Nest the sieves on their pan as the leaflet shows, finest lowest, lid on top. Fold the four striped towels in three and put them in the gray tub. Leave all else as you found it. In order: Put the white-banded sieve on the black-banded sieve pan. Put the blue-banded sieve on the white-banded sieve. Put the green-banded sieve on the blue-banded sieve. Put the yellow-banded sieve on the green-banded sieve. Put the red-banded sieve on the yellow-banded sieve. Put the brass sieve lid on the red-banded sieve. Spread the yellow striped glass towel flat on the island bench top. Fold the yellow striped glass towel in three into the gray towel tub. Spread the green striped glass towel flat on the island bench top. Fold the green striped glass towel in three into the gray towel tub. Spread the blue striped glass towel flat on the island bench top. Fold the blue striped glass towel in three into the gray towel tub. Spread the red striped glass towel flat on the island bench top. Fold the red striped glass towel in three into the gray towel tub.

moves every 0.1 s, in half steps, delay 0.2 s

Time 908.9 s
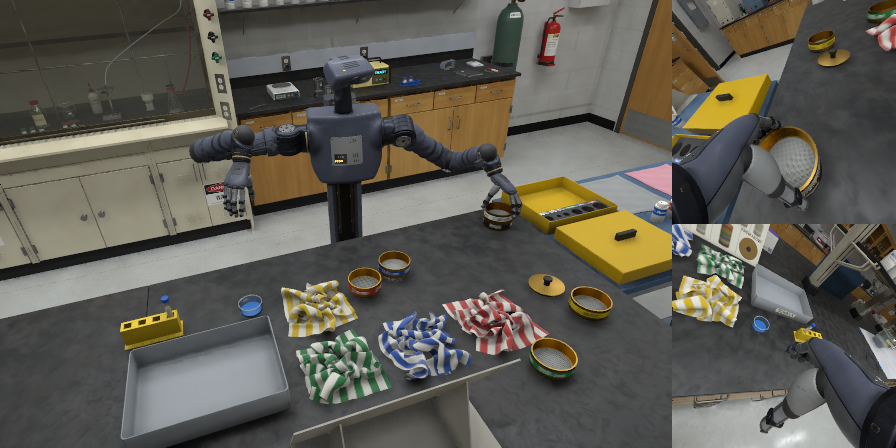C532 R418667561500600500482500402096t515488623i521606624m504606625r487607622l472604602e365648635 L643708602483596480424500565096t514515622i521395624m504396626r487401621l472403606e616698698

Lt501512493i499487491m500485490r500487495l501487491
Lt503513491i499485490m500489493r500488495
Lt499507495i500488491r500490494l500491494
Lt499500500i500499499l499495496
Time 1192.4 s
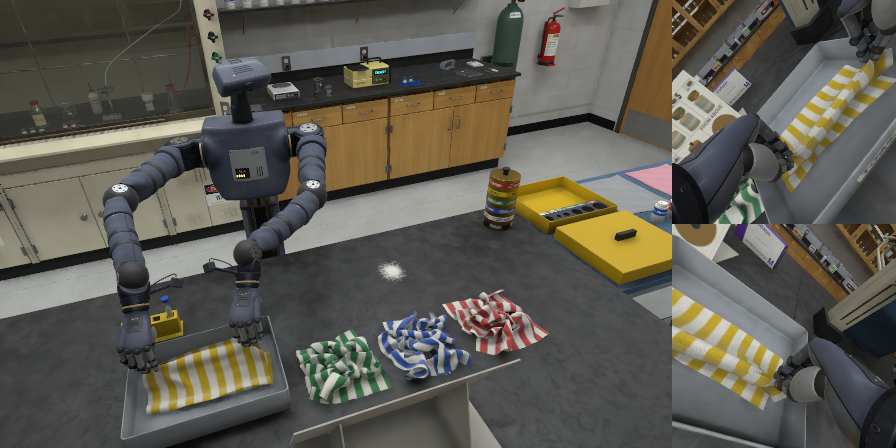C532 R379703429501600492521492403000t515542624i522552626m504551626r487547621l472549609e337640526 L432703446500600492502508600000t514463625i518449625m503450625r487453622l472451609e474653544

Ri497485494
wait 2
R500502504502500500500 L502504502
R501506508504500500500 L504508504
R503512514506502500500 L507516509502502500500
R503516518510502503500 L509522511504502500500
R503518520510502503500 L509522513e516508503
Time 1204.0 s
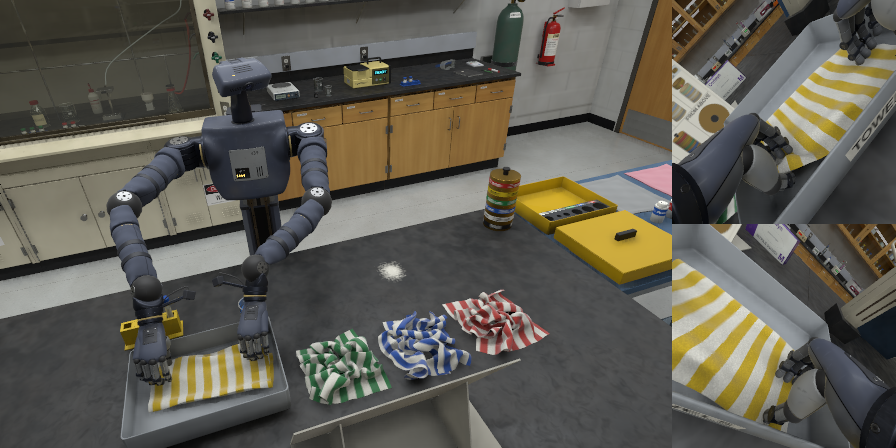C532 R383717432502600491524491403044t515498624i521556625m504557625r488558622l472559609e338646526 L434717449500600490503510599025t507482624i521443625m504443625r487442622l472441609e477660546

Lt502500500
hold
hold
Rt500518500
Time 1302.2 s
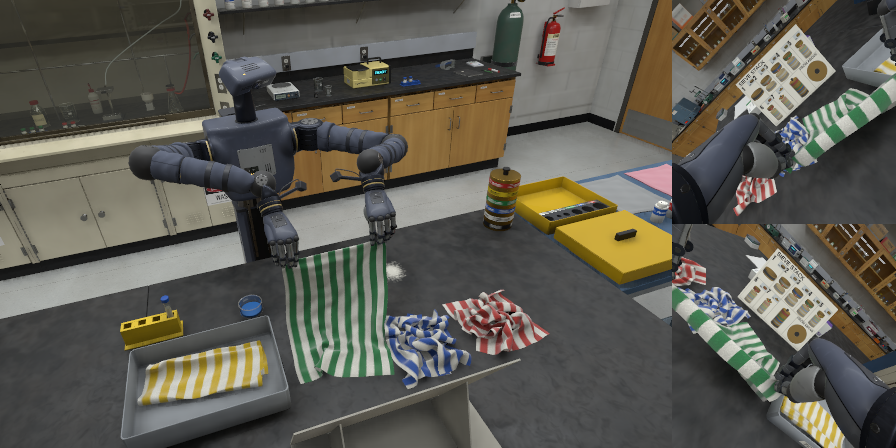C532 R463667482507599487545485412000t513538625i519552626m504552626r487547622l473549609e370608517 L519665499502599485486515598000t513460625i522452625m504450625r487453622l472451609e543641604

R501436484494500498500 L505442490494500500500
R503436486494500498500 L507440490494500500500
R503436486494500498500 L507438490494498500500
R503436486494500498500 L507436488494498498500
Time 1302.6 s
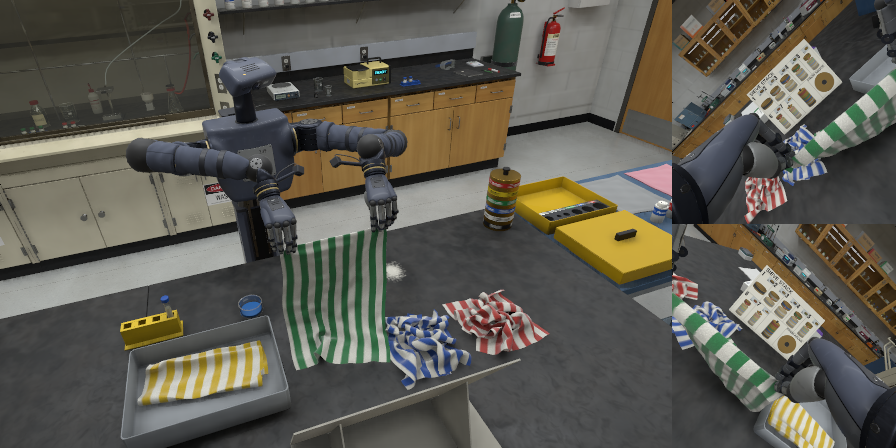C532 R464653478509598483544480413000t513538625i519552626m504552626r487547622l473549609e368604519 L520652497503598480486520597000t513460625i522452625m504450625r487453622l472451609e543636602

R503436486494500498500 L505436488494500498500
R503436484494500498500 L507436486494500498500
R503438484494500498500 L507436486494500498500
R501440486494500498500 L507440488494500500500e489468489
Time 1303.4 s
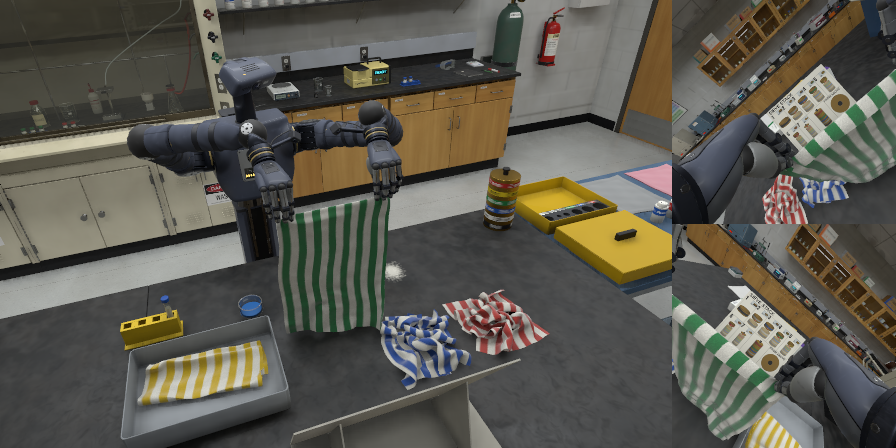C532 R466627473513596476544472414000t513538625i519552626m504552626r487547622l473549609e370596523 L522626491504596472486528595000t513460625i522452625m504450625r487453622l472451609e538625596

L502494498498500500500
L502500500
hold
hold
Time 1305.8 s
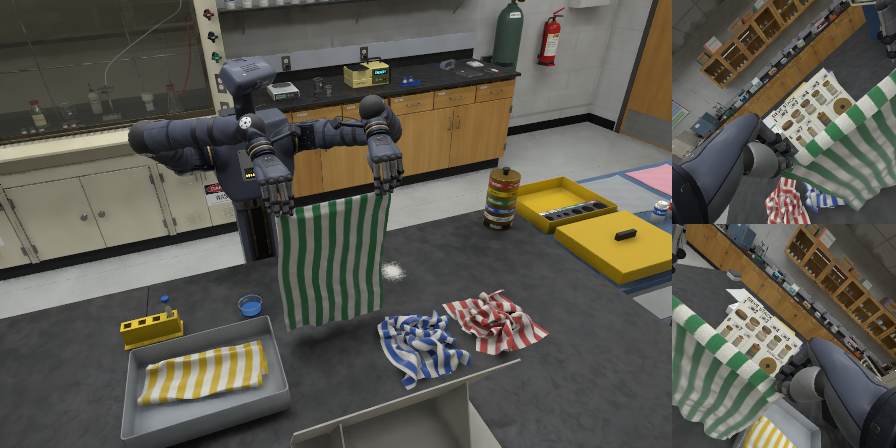C532 R466623472513596475544471415000t513538625i519552626m504552626r487547622l473549609e370594524 L522622491504596471486530595000t513460625i522452625m504450625r487453622l472451609e537623595

hold
hold
hold
hold
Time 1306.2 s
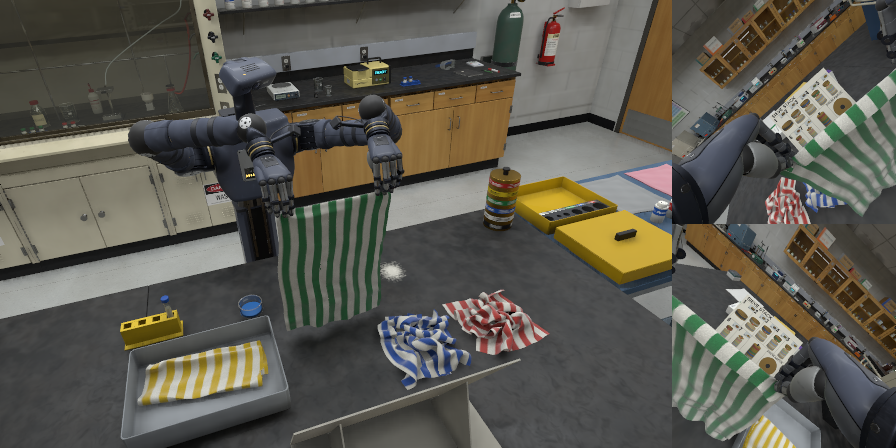C532 R466623472513596475544471415000t513538625i519552626m504552626r487547622l473549609e370594524 L522622491504596471486530595000t513460625i522452625m504450625r487453622l472451609e537623595

hold
hold
hold
hold
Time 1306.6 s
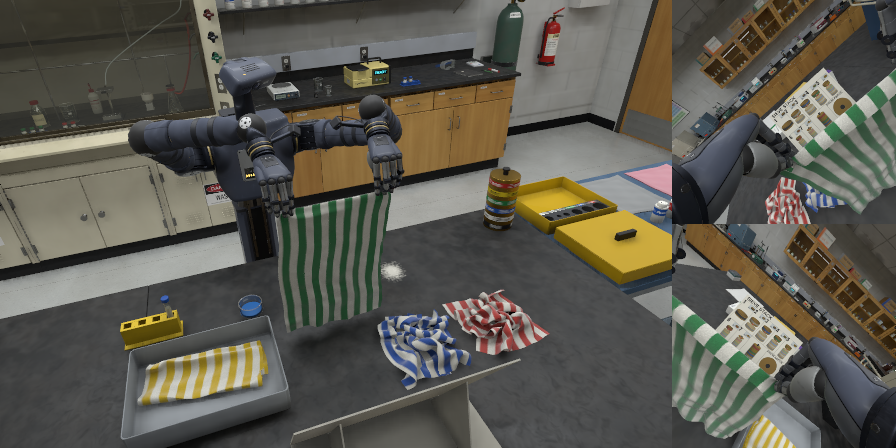C532 R466623472513596475544471415000t513538625i519552626m504552626r487547622l473549609e370594524 L522622491504596471486530595000t513460625i522452625m504450625r487453622l472451609e537623595

hold
hold
hold
hold
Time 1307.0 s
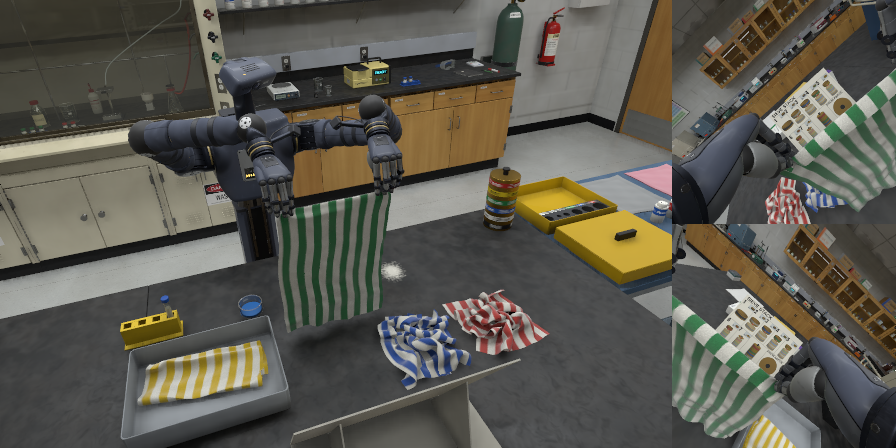C532 R466623472513596475544471415000t513538625i519552626m504552626r487547622l473549609e370594524 L522622491504596471486530595000t513460625i522452625m504450625r487453622l472451609e537623595

hold
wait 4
R500506494 L506506494
R503512488 L511514489
R507524484498502500500 L515528485
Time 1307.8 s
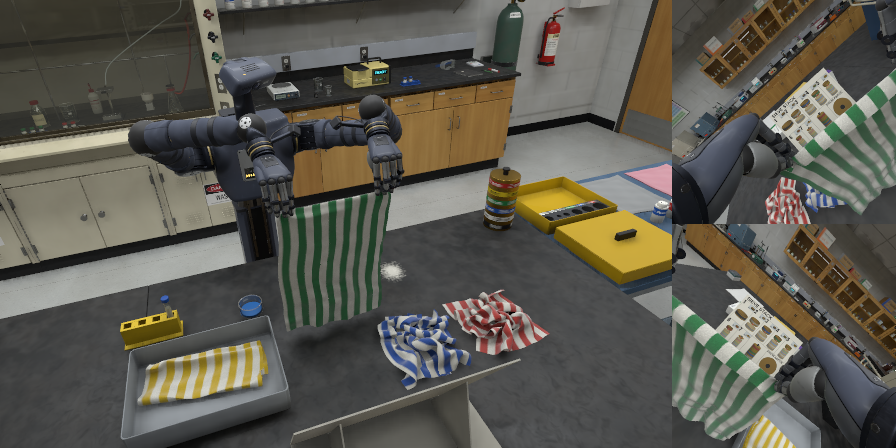C532 R466623472513596475544471415000t513538625i519552626m504552626r487547622l473549609e370594524 L522622491504596471486530595000t513460625i522452625m504450625r487453622l472451609e537623595

R507536488 L515542489500498498500
R499542508500500502500 L507546509502498498500
R488542529502500502500 L496546532
R481538543 L488538547502500500500
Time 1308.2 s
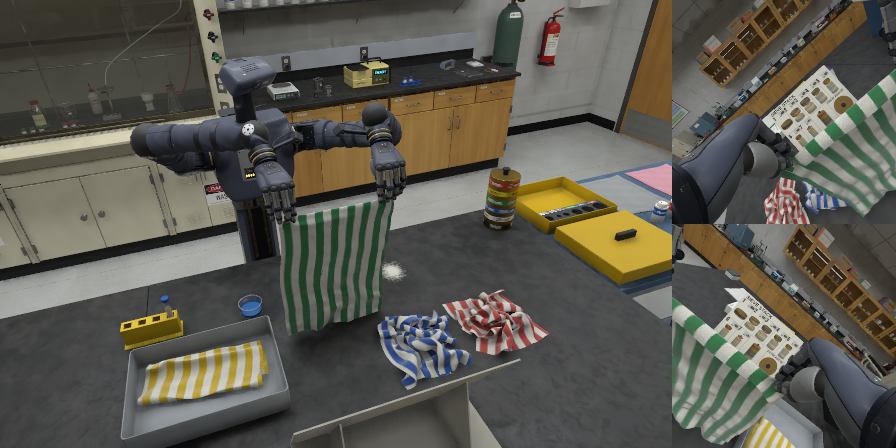C532 R468628469514596474543470415000t513538625i519552626m504552626r487547622l473549609e372596523 L524628488504596471486530594000t513460625i522452625m504450625r487453622l472451609e537625594

R480534549502502502500 L486534551504500500500
R481536547504502502500 L486536549506498500500
R481538543506500502500 L489542545506498500500e519512538
R483542539506500504500 L491544541506500500500
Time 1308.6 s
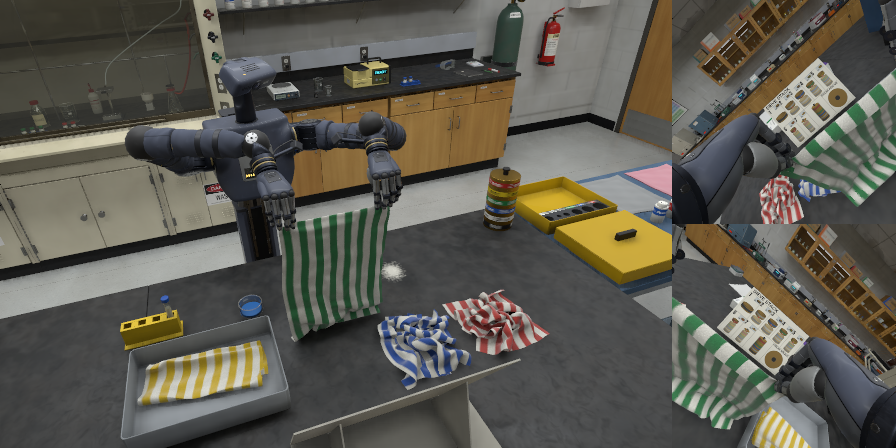C532 R465636478512596475543472414000t513538625i519552626m504552626r487547622l473549609e368597522 L522636496504596472486528595000t513460625i522452625m504450625r487453622l472451609e542630601

R483546539506500504500 L489544541506500502500
R483546541506500504500 L489546543508500503500
R485544539506500502500 L489546543508500501500
R485546539506500502500 L489546541508500501500
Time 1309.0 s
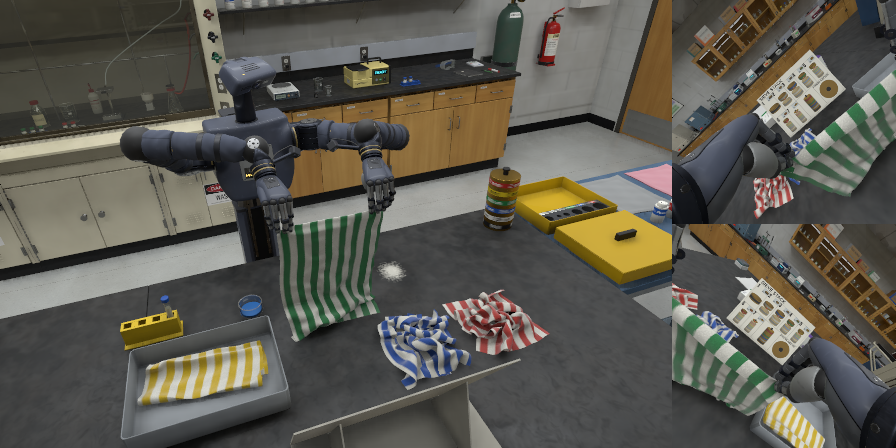C532 R462645487511597478544476413000t513538625i519552626m504552626r487547622l473549609e365597522 L519645506504597476485524596000t513460625i522452625m504450625r487453622l472451609e546634609

R483548539506500504500 L489544541506500500500
R483546539506502504500 L489546541506500500500
R483546539506502504500 L491546541508500501500
R485546539506500504500e500504498 L491546541508500501500
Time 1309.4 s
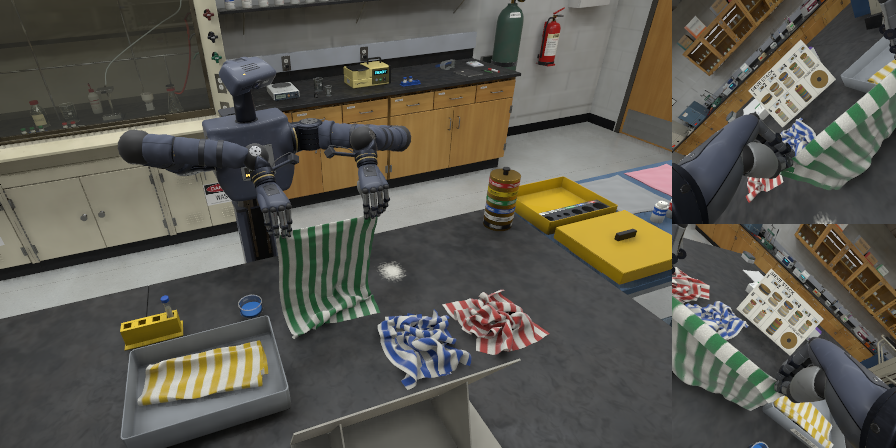C532 R459655496509598482544480413000t513538625i519552626m504552626r487547622l473549609e363599521 L516654515503598480485520597000t513460625i522452625m504450625r487453622l472451609e548637615

R485546539506500502500 L489546541508500501500
R483546541506500502500 L489546541508500501500e508506533
R483546541506500504500 L489546541508500501500
R483546539508500505500 L489544541508500501500
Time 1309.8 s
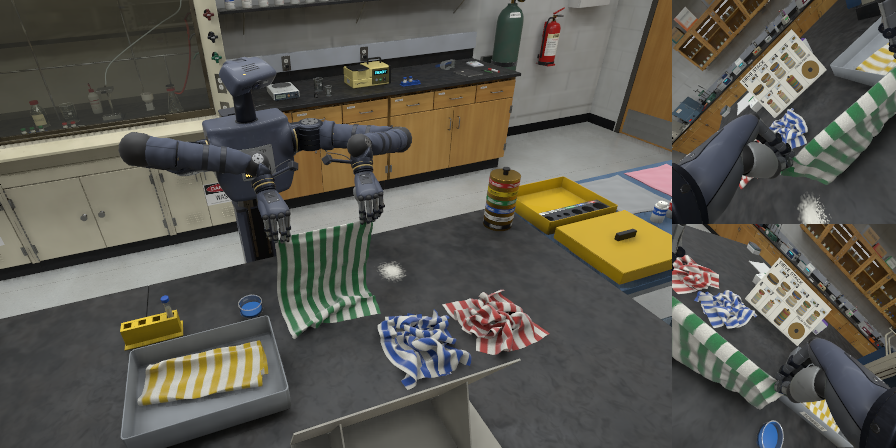C532 R456664505507599486544484412000t513538625i519552626m504552626r487547622l473549609e364600520 L513664523502599485485515598000t513460625i522452625m504450625r487453622l472451609e550640621

R483546539508500505500 L489544541508500501500
R483546539508500505500 L489546541508500501500
R485546541508500505500 L489546541510500501500
R485546541508500507500 L487546543510500501500t504476490
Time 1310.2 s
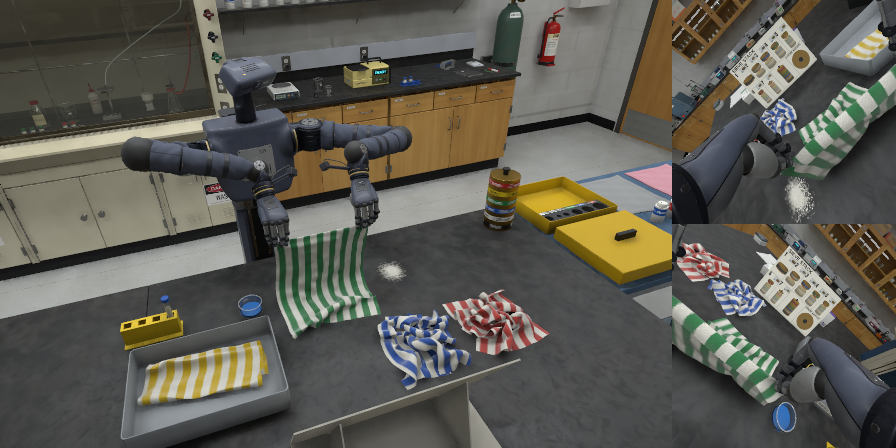C532 R453674514505599491545490411000t513538625i519552626m504552626r487547622l473549609e365603519 L510673532502599490485510598000t513460625i522451625m504450625r487453622l472451609e551642627

R483546541508500507500 L489546543510500501500
R483546541510500505500 L489544541510500503500
R483546539510500505500 L489546541510498501500
R483546539508500505500e520514495 L489546541510498501500
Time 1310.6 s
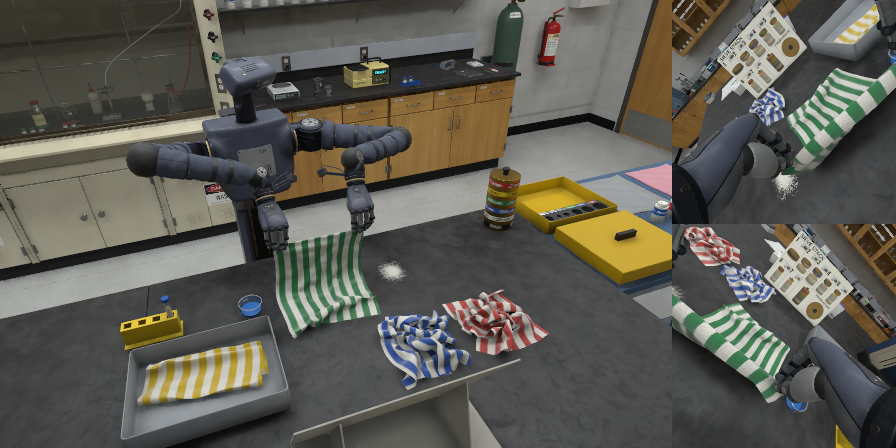C532 R450683523502600496545496411000t513538625i519552626m504552626r487547622l473549609e368607517 L507683541501600496485504599000t513460625i522451625m504450625r487453622l472451609e551645632

R483546541508500505500 L489546541510500501500
R485544541508500505500 L489544543508500501500
R485546541508500505500 L489544543508500501500
R483546541508500505500 L487546541510500501500
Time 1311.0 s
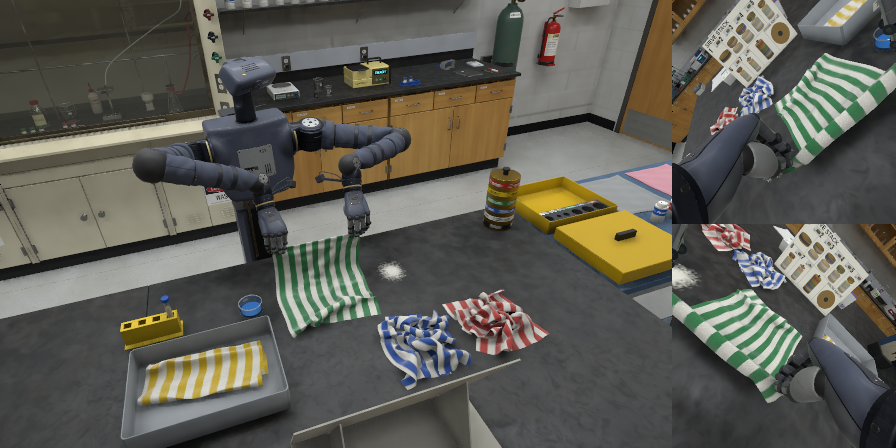C532 R447693531499600502545503411000t513538625i519552626m504552626r487547622l473549609e372610516 L504693550499600503485497599000t513460625i522451625m504450625r487453622l472451609e551647637

R483548541510500507500 L487546539510500501500
R483548537510500507500 L489548539512500501500
R485548535510500505500 L489548537512500503500
R485548535510500505500 L489548535512500503500
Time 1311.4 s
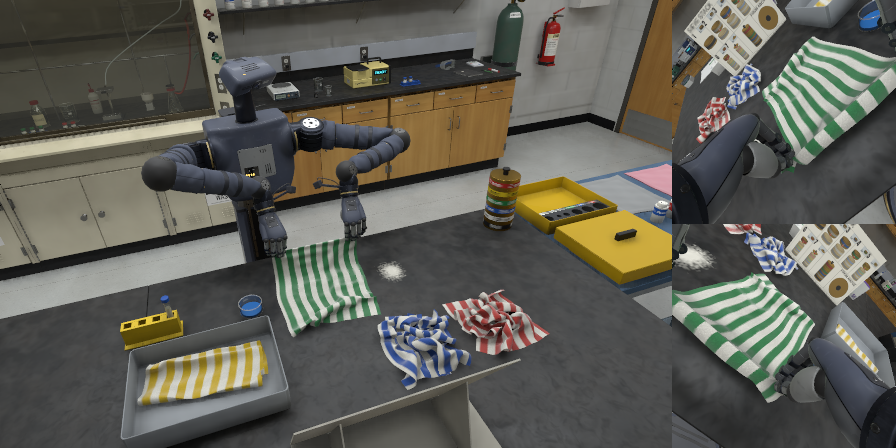C532 R445702540496600508545509411000t513538625i519552626m504552626r487547622l473549609e377617515 L501702559499600509485491598000t514459625i522451625m504450625r487453622l472451609e551649641

R486546533510500507500 L492544533510500501500
R488534525508500505500 L494534526508500501500
R491522515504500502500 L497522518506500500500
R493512508502500502500 L499510510
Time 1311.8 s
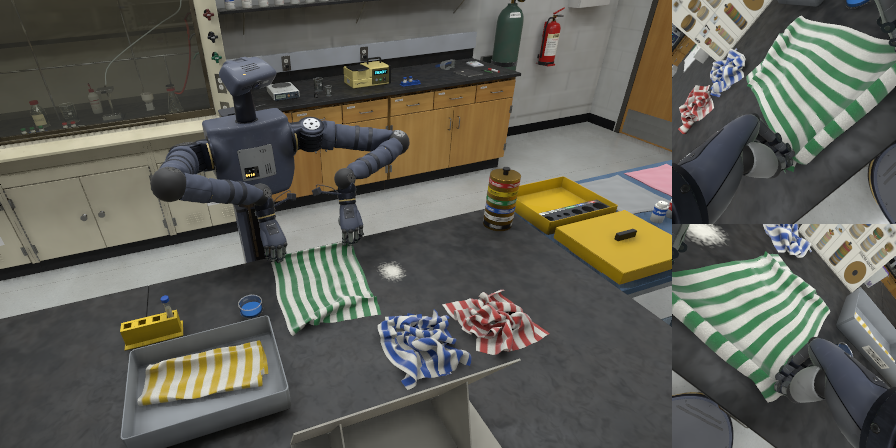C532 R442712548492599515544517412000t513538625i519552626m504552626r487547622l473549609e382624514 L498712567497599517485483597000t514459625i522451625m504450625r487453622l472451609e550652643

R496506504
hold
hold
Rr500501500
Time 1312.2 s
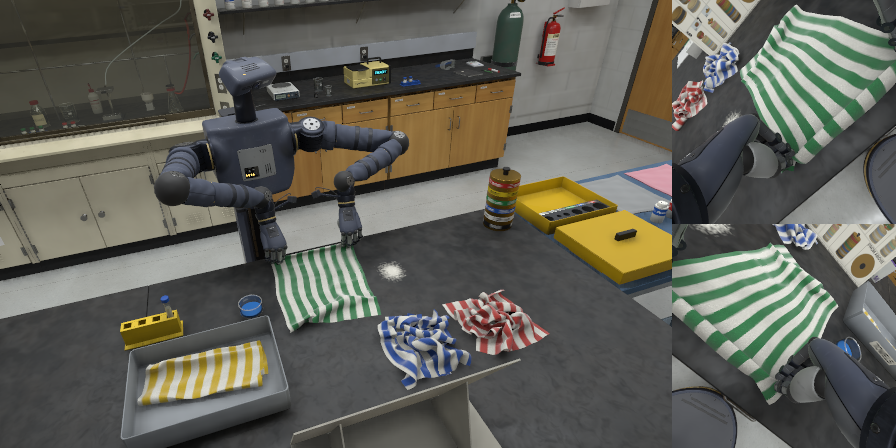C532 R441715550491598517544519412000t513538625i519552626m504552626r487547622l473549609e383626514 L498715569497598519485480597000t514459625i522451625m504450625r487453622l472451609e550652643

Rt503516493i501493497m500498497r499506500l499505500 L502502502t503486494i498505498m500500499r500494500l499495501
Rt502499498i502510501m500510499r500513500l498516501 Lt502503499i500489502m500489500r499487500l499486502
Rt501486499i502516499m500511498r499520500l499522500 Lt502516500i500481501m500481501r500479500l500480501
Rt501483500i501516499m500517499r500515500 Lt503517500i499479500m500482500r500485500
Rm500511500r501510500l501509499 Lt501515500i499489498m500490500r501490500l501493499
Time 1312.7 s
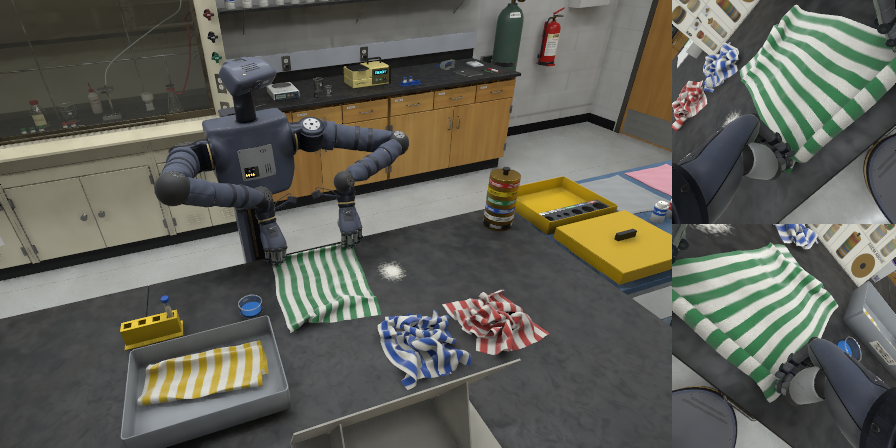C532 R441715550491598517544519412002t515540624i520557626m504557625r487555622l471558610e383627514 L498715569497598519485480597000t513461624i522447626m504444625r487445622l471442610e550652643

Rt500494500r501506500l501504499 Lt500506500i499494499r501495500l501495499
Rt500499500i500501500
Rr500502500
hold
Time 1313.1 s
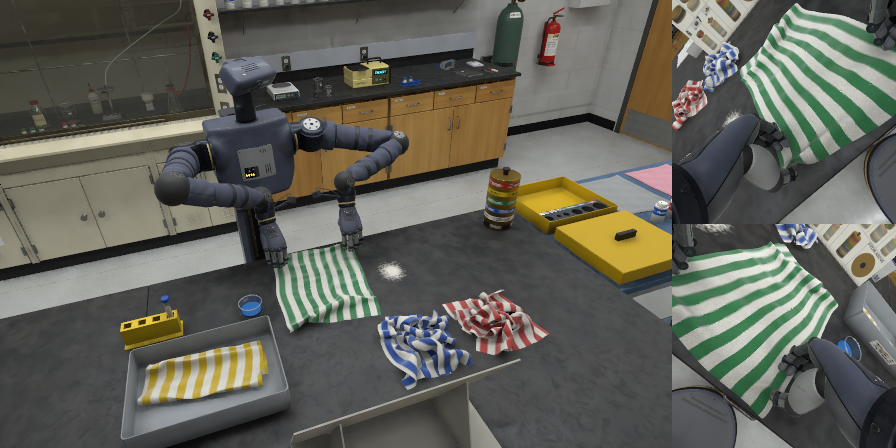C532 R441715550491598517544519412032t515523624i521570625m504570625r488569622l472572609e383627514 L498715569497598520485480597031t515477624i521431626m504430625r488431622l472430609e550652643

hold
L500500500
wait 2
R500490500t500492500i500508500m500508500r500508500l500507500 L500490500t500507500i500492500m500492500r500492500l500492500e502490498
R500478498498502498500 L500480498498502500500
R503464490496504498500i500506500l500506500 L499464490494502498500m500494500
R505456482492504497500 L499456482490502497500
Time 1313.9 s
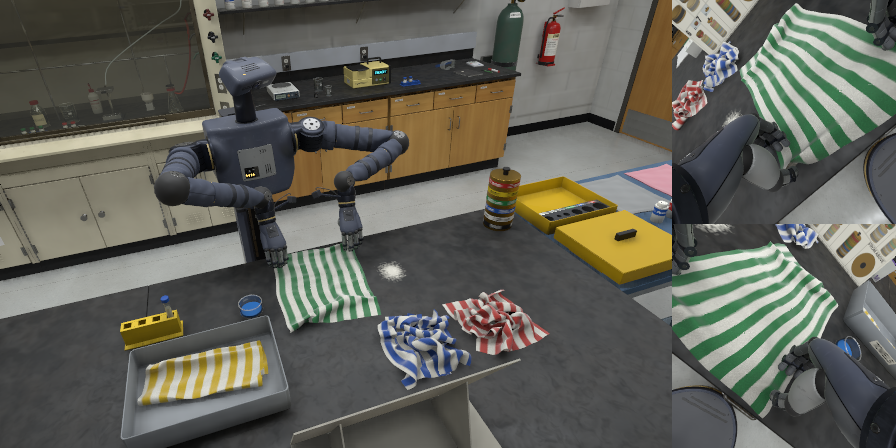C532 R441715550491598517544520412034t515522624i521572625m504571625r488572622l472574609e383626514 L498714569497598520485480597034t515478625i521429626m504428625r488428622l472426609e550652643

R510464467488506495500 L501466466486504499500
R516482451486508493500 L504480450484504499500
R518494443484508493500e494490500 L504492442484502499500
R514498447484508493500e500492502 L504498446484502497500
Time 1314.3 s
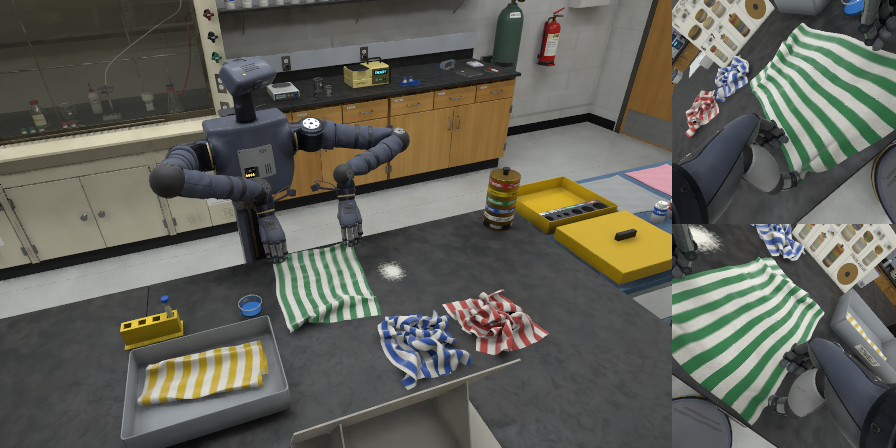C532 R442706546494599512541513410047t515516624i521578625m504578625r488578622l472580609e380620514 L498707564499599512487488598046t515484625i521422626m504422625r488422622l472420609e551650642

R511500461488506495500 L501500462488502497500
R508500477494504498500 L500500478492500499500
R503498490 L499500490
R500500498498500500500 L500500496
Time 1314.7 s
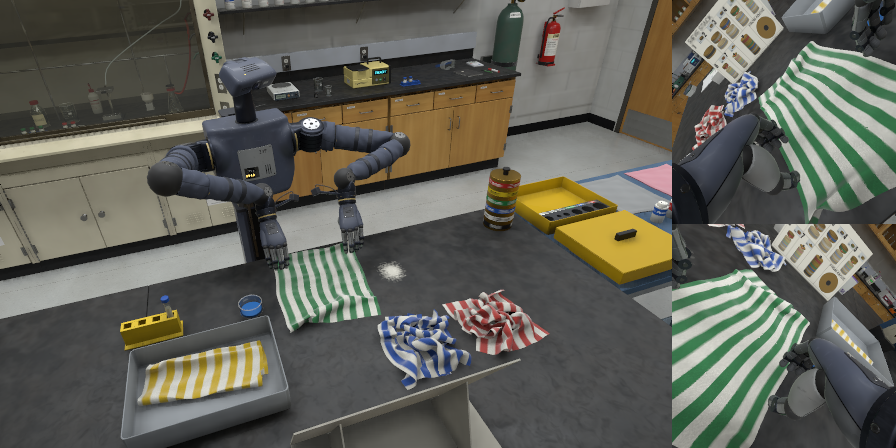C532 R446706534499600502536502407047t515516624i521578625m504578625r488579622l472580609e380619514 L499706553500600502488498599046t515484625i521422626m504422625r488422622l472420609e551652637

hold
hold
R500506502 L502506500
R500514506 L504516498
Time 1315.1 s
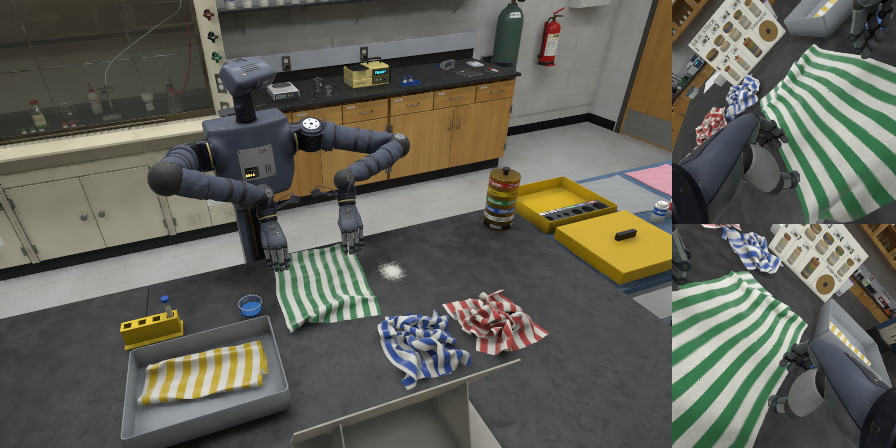C532 R446706533500600500536500407047t515516624i521578625m504578625r488579622l472580609e380619514 L499706551500600500488500599046t515484625i521422626m504422625r488422622l472420609e550652636

R499528508500502498500 L508528495
R499540510500504498500 L509540493
R499546508500504500500 L508546495
R502544506 L504544496e498510498
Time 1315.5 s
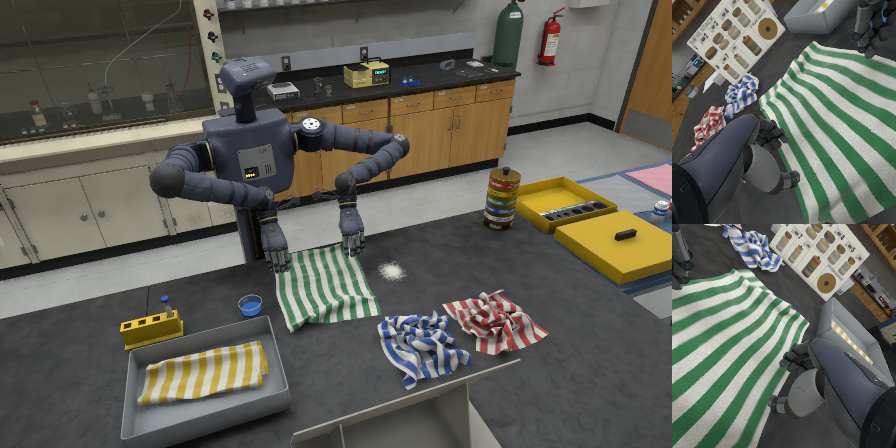C532 R446709534500600500535500406047t515516624i521578625m504578625r488579622l472580609e381622514 L500709551500600500488500599046t515484625i521422626m504422625r488422622l472420609e550654636

R500534504 L502532498
R500522502 L500520500
L500510502
L500506502500500500500
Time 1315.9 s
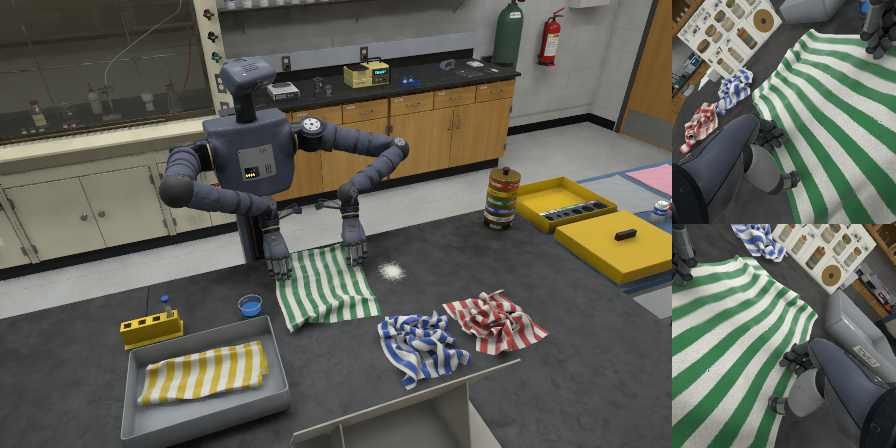C532 R447718535500600500534500406047t515516624i521578625m504578625r488579622l472580609e385629514 L501718550500600500488500599046t515484625i521422626m504422625r488422622l472420609e550656636

hold
Lt500501500
Rt500504500i500496500m500496500r500495500l500495500 Lt500495500i500505500m500504500r500505500l500504500
Rt500505500i500495500l500494500 Li500506500m500505500l500505500
Rm500496500r500495500l500494500 Lm500505500r500506500
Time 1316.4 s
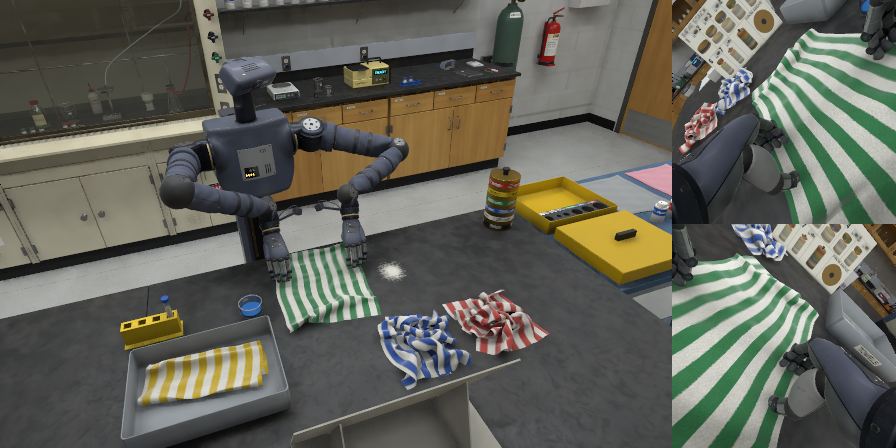C532 R447719535500600500534500406047t515516624i521578625m504578625r488579622l472580609e385630514 L501719550500600499488501599046t515484624i521422626m504423625r488422622l472420609e549657636

Rt500505500i500495500m500496500r500494500l500494500 Lt500495500i500506500m500505500r500506500l500505500
Ri500495500m500496500r500494500l500494500 Li500506500m500505500r500506500l500505500
Rt500504500m500496500r500494500l500495500 Lt500495500i500506500m500505500r500506500l500505500
Rt500504500i500495500m500496500r500494500l500495500 Lt500495500i500507500m500505500r500506500l500505500
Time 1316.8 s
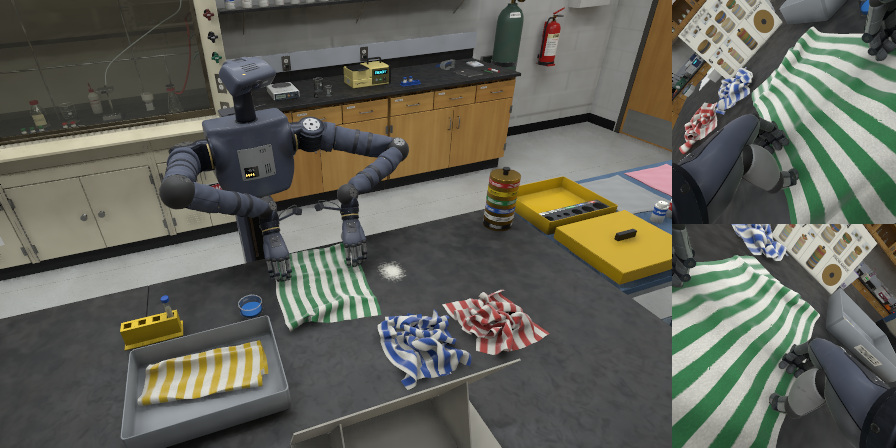C532 R447719535500600500534500406039t515519624i521573625m504573625r488572622l472573609e385630514 L501719550500600499488501599037t515480625i521428626m504428625r488429622l472425609e549657636

Rt500504500i500495500m500496500r500494500l500495500 Lt500495500i500507500m500505500r500506500l500505500
Rt500505500m500496500r500494500l500495500 Lt500494500i500507500m500505500r500506500l500505500
Rt500505500i500495500m500496500r500494500l500495500 Lt500494500i500507500m500505500r500506500l500505500
Rt501505500i500495500m500496500r500494500l500495500 Lt500494500i500508499m500505500r500506500l500505500
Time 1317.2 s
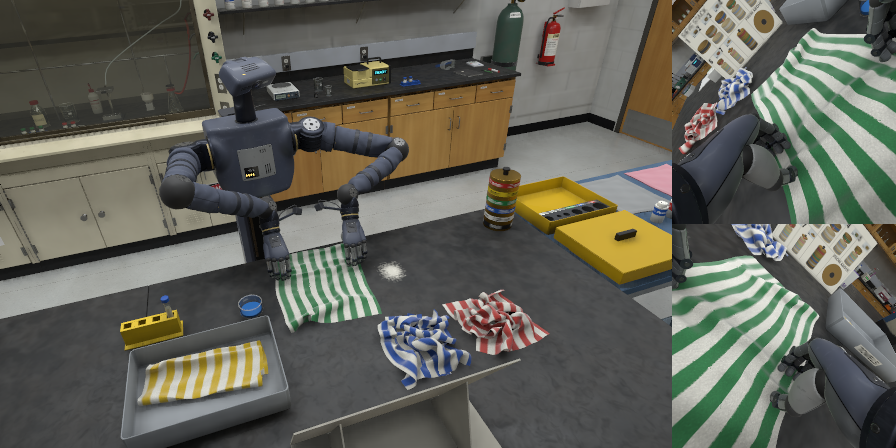C532 R447719535501600500534500406030t515522624i521567625m504568625r488564622l472566609e385630514 L501719550500600499488501599026t515476625i521435626m504434625r488436622l472432609e550657636

R498506498t501505500i500495500m500496500r500494500l500495500 Lt500494500i500508499m500505500r500506499l500506500
Rt500506500i500495500m500496500r500494500l501495500 Lt500494500i500508499m500505500r500506499l500506500
Rt500506500i500495500m500496500r500494500l501495500 Lt500494500i500506500m500505500r500506500l500506500
Rt500506500i500495500m500496501r500494500l500495500 Lt500494500i500505500m500505500l501506500
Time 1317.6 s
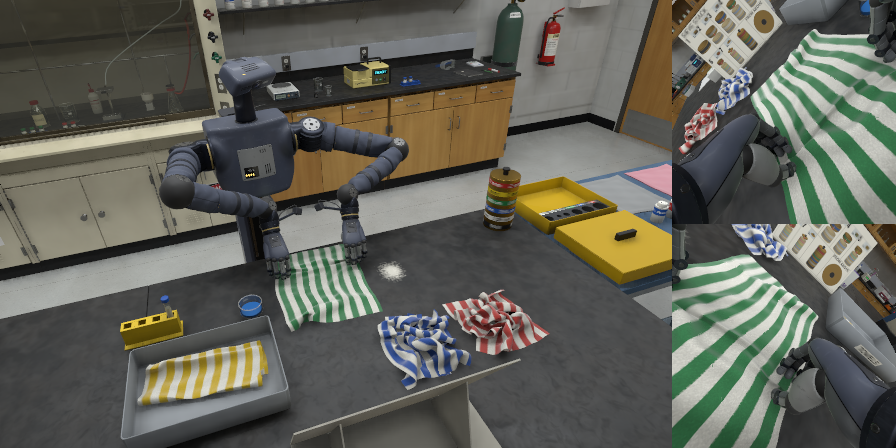C532 R447719535501600500534500406021t515526625i521562625m504563625r488557622l472560609e385630514 L501719550500600499488501599012t515469625i521443626m504441625r488444622l472438609e549657636

Rt500506500i500495500m500496501r500494499l500495500 Lt500493500i500506499m500505500r500505500l501506500
Rt500506500i500495500m500495500l500495500 Lt500496499i500506498m500505500r500504500l500506500
Rt500507500i500494500m500494500l500495500 Lt500497499m500505500l500505500
Ri500494499m500494499r500499500 Li500503499m500506500
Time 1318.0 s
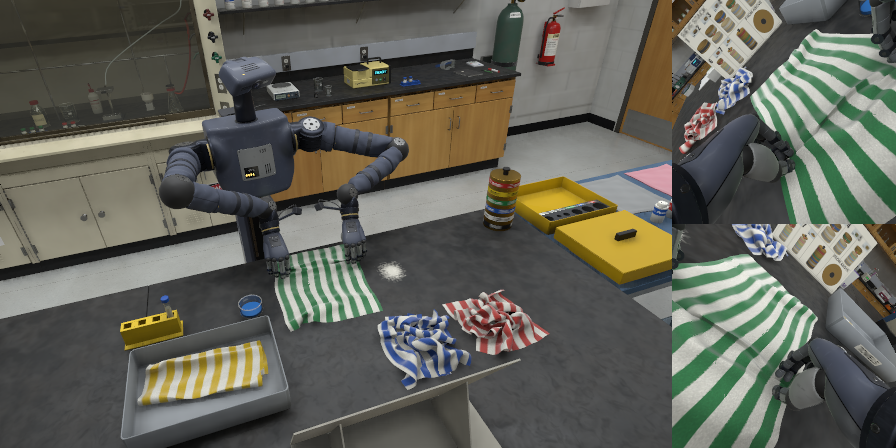C532 R446719536501600500534500406010t515532625i521556626m504558626r487550622l472553609e385629514 L501719550500600500488500599003t515465626i521448626m504447625r488450622l472446609e549657636

Rt500502499i500493498m500494499 Lt501486496i500506498m500501498
Rm500494500 Lt502478493i499510496m500502497
Rm500495500 Lt503472490i498513495m500503497
Rt501505499i500501500m500500499
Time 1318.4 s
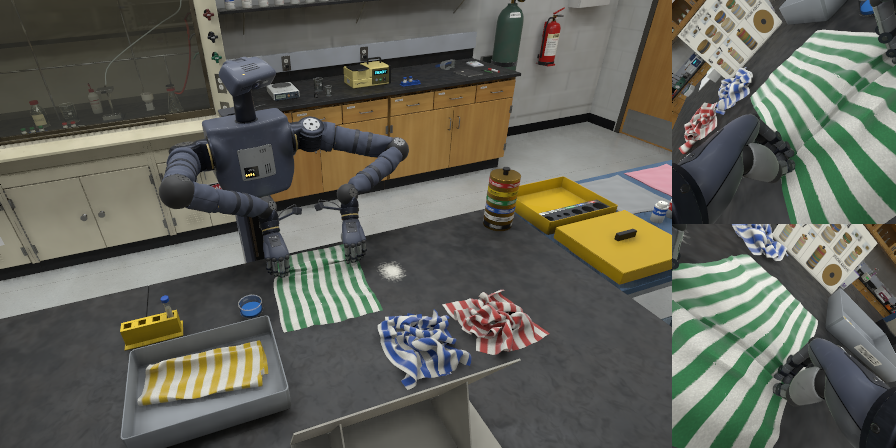C532 R446719536500600500534500406002t515535625i521550625m504553626r487547621l472549609e385629514 L501719550500600500488500599000t515465625i521449626m504452626r488453622l472451610e549657636

Rt501514497i499498499m500499499 Lt503482492
Rt502522493i499493497m501497498 Li500512495
Rt502525491i499490496m501495498
R500506498m501495497
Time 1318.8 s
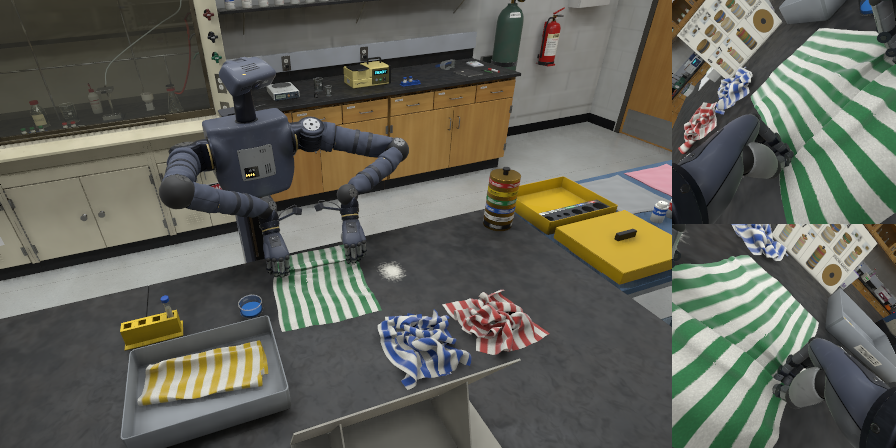C532 R446719535500600500534500406000t515535625i521549625m504551625r487547621l472549609e385629514 L501719550500600500488500599000t513455623i520451625m503450625r488453622l472451609e549657636

Rt502523491 Lt504483493
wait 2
Rm500494498 L502502500t504487495i497508497m501501499r499498500l499498500
L502500500t502504500i499495501m500490501r499488501l498489502
L502494502t502524502i501478501m499480501r499473501l498476501
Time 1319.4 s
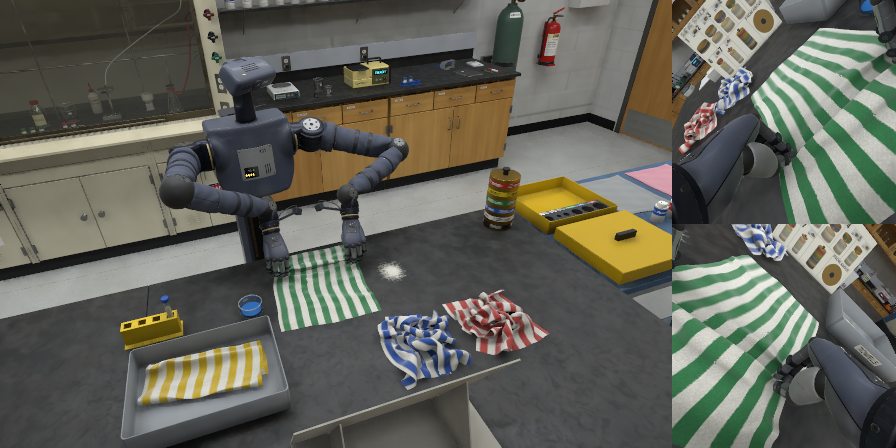C532 R446719535500600500534500406000t516537625i523549625m505551625r487547621l472549609e385629514 L501719550500600499488501599000t513454623i523451625m503450624r488453622l472451609e549657636

Ri497489495 L502490502500498500500t502529502i500473500m499477502r499472500l500475500
L500486500500496500500t501526501i499476499m501485500r501481499
Rt502523491 L498486502m501489500r501491499l501491499
L498490506502496500500m501494499r501497499l502494499
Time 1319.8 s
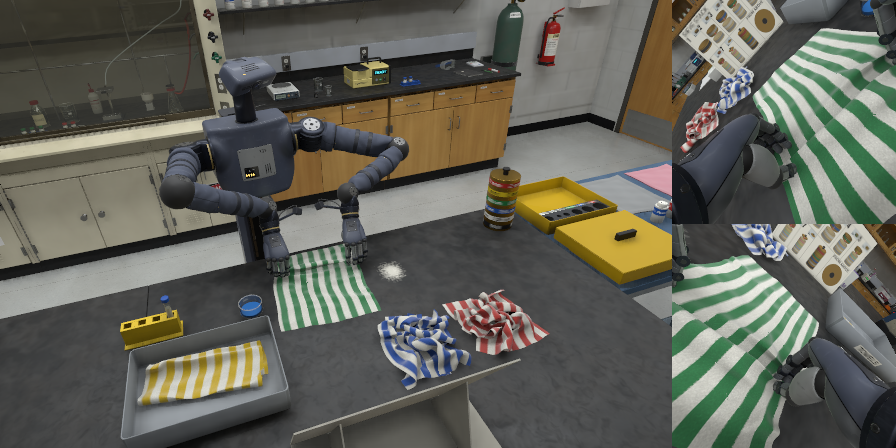C532 R447719535500600500534500406000t515537625i521550625m504550625r487547621l472549609e385629514 L501717550500600500487500599033t515477625i522429626m503429626r486426623l471427611e550656637

L497494508502494500500
Ri500488495 L497498508500496500500
Ll500499500
hold
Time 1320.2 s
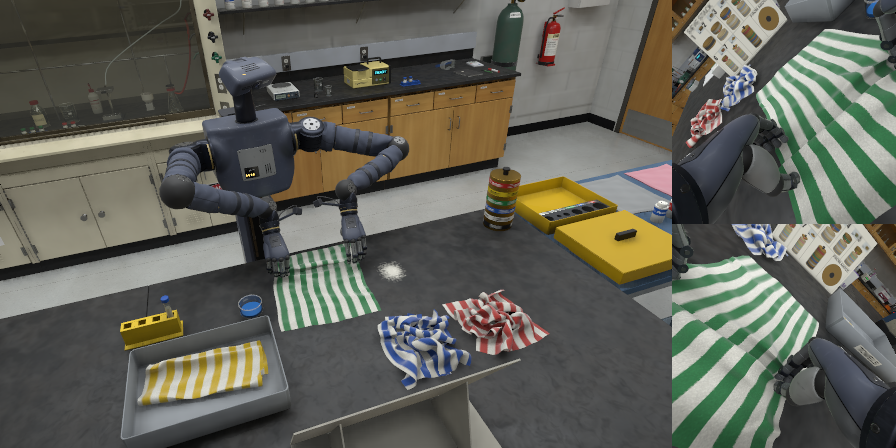C532 R447719535500600500534500406000t515538625i520550625m504550625r487547621l472549609e385629514 L501715552500600500484500599049t515485624i521422625m504422625r487421621l473419609e550656637

L500500500
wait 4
L500502498
hold
hold
hold
L500502498t500498500r500504500l500505500
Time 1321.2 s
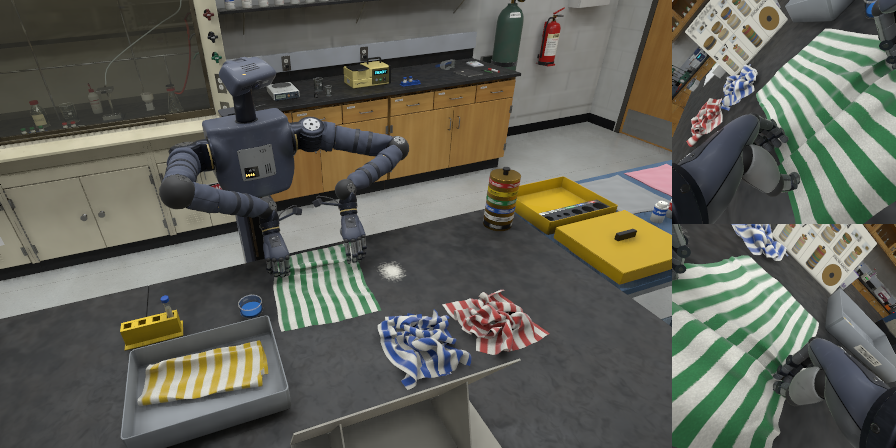C532 R446719535500600500534500406000t516537625i523549625m504550625r487547621l472549609e385629514 L501715552500600500484500599049t515486624i521422625m504422625r487421621l472419609e550656637

L500506498t501492500i500503500m500502500
L500510498500498500500t500496500m500503500r500503500l500501500
L498512498t500495500m500502500r500502500l500501500
L498514498t501488498i500507499m500504499r500501500
L500514498t500498500i500501500m500501500
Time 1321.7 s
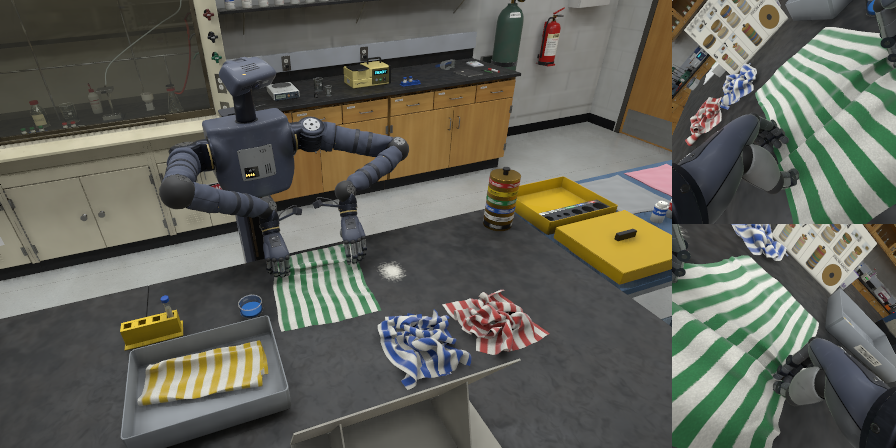C532 R447719535500600500534500406000t516537625i523549625m504550625r487547621l472549609e385629514 L501717552500600500483500599042t515481624i521424625m504424625r487425621l472422610e550656637

L500510500t500492499i500505500m500503500r500505500l500505500
L500506500t499507501i500498501m500500501r500500501l500500499
Lt499507501r500499500l500499500
hold
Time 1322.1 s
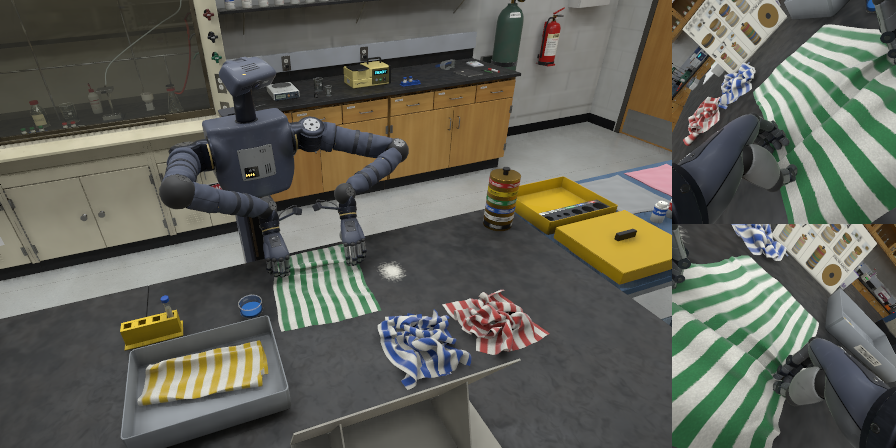C532 R446719535500600500534500406000t516537625i523549625m504550625r487547621l472549609e385629514 L500719552500600500483500599031t515474624i521428625m504426625r487428621l472426609e549657636

Lt500505500i501497500
Li501497500
Lt501496500i500504500m500504500r500504500l500503500
Li500504500m500505500r500505500l500504500
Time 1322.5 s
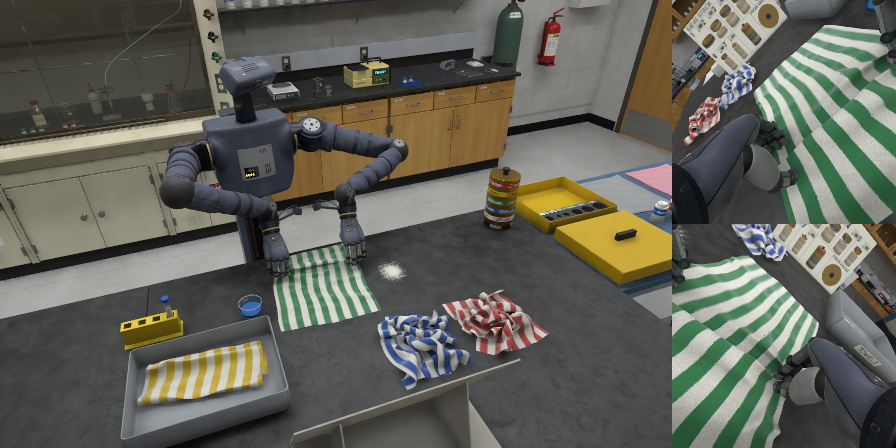C532 R446719535500600500534500406000t516537625i523549625m504550625r487547621l472549609e385629514 L500719552500600499483501599039t514480624i521427625m504426625r487425621l472423609e549658636

Li500505500r500505500l500504500
Lt500496500i500505500m500505500r500505500l500505500
Lt500496500i500505500m500505500r500505500l500505500
Lt500496500i500505500r500505500l500505500
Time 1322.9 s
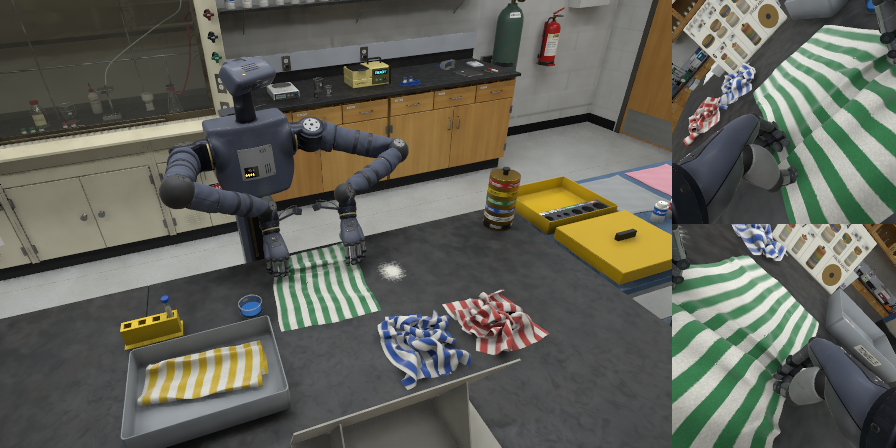C532 R446719535500600500534500406000t516537625i523549625m504550625r487547621l472549609e385629514 L500719552500600499483501599032t515477624i521430625m504431625r487430621l472427609e549658636

Lt500495500i500505500m500505500r500505500l500505500
Lt500495500i500505500m500505500r500505500l500506500
Lt500495500i500505500m500505500r500505500l500506500
Lt500495500i500505500m500505500r500505500l501506500
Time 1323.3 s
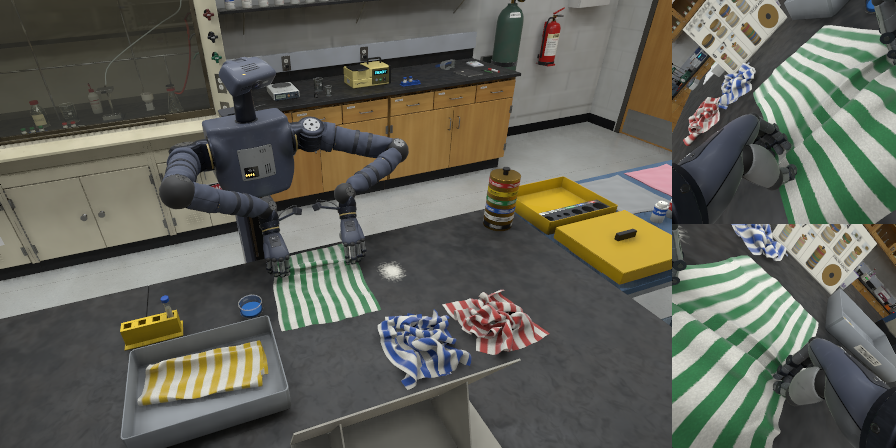C532 R446719535500600500534500406000t516537625i523549625m504550625r487547621l472549609e385629514 L500719552500600500483500599021t515473624i521436625m504437625r487437622l472434610e549658636

Lt500495500i500505500m500505500r500505500l501506500
Lt500495500i500505500m500505500r500505500l500506500
L502508500t501494500i500505500m500505500r500505500l500506500
Lt501494500i500505500m500505500r500505500l500506500
